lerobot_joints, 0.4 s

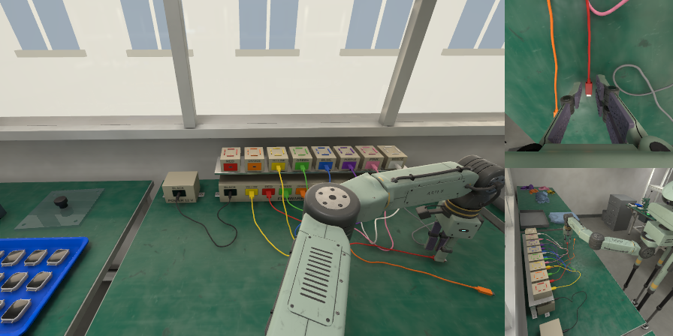R joints 0 94 88 65 -94 -90 25, 767 -364 35, 0 -6 -100, 100 -1 0, 24. Torso joints 596. Base. Camera 243 22 566, 82 21 -54, 25 -97 0
{"j1.pos": 0.3, "j2.pos": 93.9, "j3.pos": 88.4, "j4.pos": 64.8, "j5.pos": -94.4, "j6.pos": -89.8, "j7.pos": 25.4, "grip.pos": 20, "t1.pos": 595.6, "forward.pos": 0.0, "left.pos": 0.0, "turn_left.pos": 0.0}

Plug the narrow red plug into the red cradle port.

{"j1.pos": 0.2, "j2.pos": 92.7, "j3.pos": 89.3, "j4.pos": 65.2, "j5.pos": -93.7, "j6.pos": -88.4, "j7.pos": 25.3, "grip.pos": 20, "t1.pos": 595.3, "forward.pos": 0.0, "left.pos": 0.0, "turn_left.pos": 0.0}
